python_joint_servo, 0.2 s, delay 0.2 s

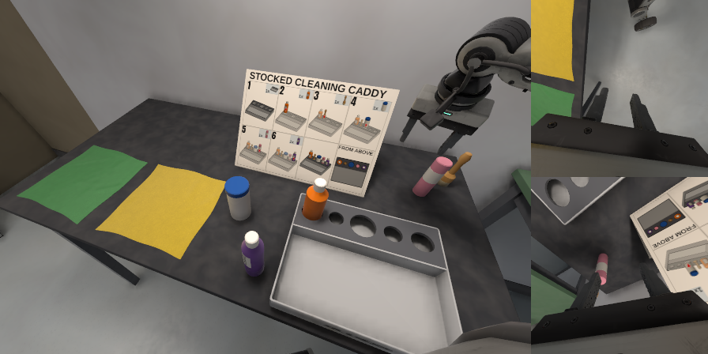R joints 105 78 -103 105 -101 86 -105, 430 -441 211, 17 -19 -97, 75 66 0, 68. L joints 120 96 -110 128 -86 99 -87, 291 380 223, 0 0 -100, -87 50 0, 40. Torso joints 441. Base. Camera 118 -15 514, 67 -13 -73, -19 -98 0
right.servo_j([1.829, 1.370, -1.804, 1.834, -1.770, 1.508, -1.832])
right.gripper.move(0.068)
left.servo_j([2.099, 1.676, -1.924, 2.242, -1.502, 1.735, -1.515])
left.gripper.move(0.040)
torso.move(0.441)
base.move(0.000, 0.000, 0.000)

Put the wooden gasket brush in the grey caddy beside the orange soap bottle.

right.servo_j([1.848, 1.376, -1.883, 1.487, -1.725, 1.422, -2.063])
left.servo_j([2.098, 1.677, -1.925, 2.243, -1.504, 1.734, -1.514])
